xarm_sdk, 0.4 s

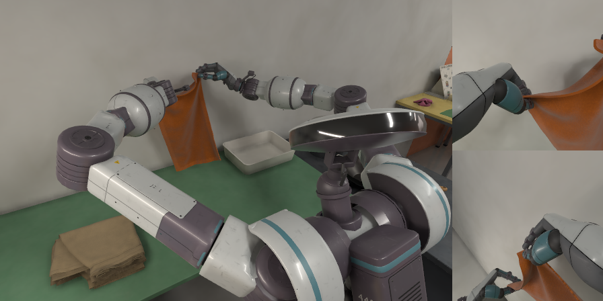R 989 -92 554, 7 100 3, 92 -7 39, 0, tips 22 51 152, 30 70 154, 6 69 153. L 992 123 473, 58 -20 -79, -82 -19 -54, 0, tips 23 -47 154, 30 -65 156, 6 -60 154. Base. Camera -187 492 962, 72 -45 -53, -51 -86 3
right.set_servo_cartesian([988.9, -91.7, 554.2, 86.1, -67.2, 179.6])
right.set_gripper_position(0)
right.move_thumb(22.0, 50.8, 152.0)
right.move_index(30.4, 69.9, 154.1)
right.move_middle(5.8, 69.3, 153.3)
left.set_servo_cartesian([992.1, 122.8, 472.9, -145.6, -15.8, -87.2])
left.set_gripper_position(0)
left.move_thumb(22.9, -47.1, 154.1)
left.move_index(30.3, -64.8, 155.6)
left.move_middle(5.8, -60.4, 154.0)
base.move(0.0, 0.0, 0.0)

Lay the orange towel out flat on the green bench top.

right.set_servo_cartesian([998.0, -106.0, 541.1, 86.3, -66.2, 181.8])
right.move_thumb(25.3, 78.4, 139.6)
right.move_index(29.1, 50.0, 145.5)
right.move_middle(6.4, 60.6, 149.2)
left.set_servo_cartesian([1000.2, 121.0, 495.1, -150.3, -10.7, -89.0])
left.move_thumb(25.8, -82.5, 138.2)
left.move_index(28.8, -40.0, 144.5)
left.move_middle(6.5, -51.6, 148.6)
base.move(0.0, -0.1, 0.0)
